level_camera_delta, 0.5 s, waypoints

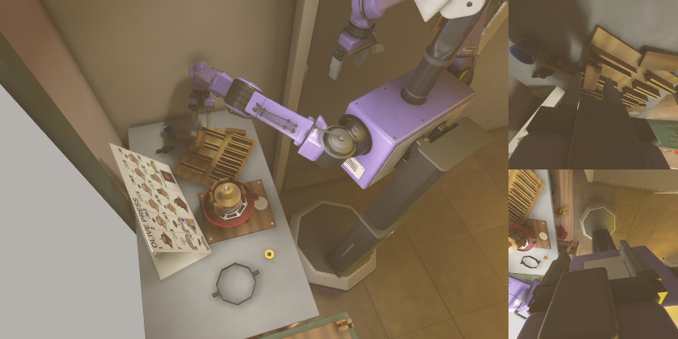R 296 653 762, 0 100 0, 83 0 55, 94. L -195 1000 822, -6 93 -35, 100 3 -9, 43. Base. Camera 1085, 2 86 52, 100 -2 0

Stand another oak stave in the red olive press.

R500500499 L497545483493506496500 B500500500
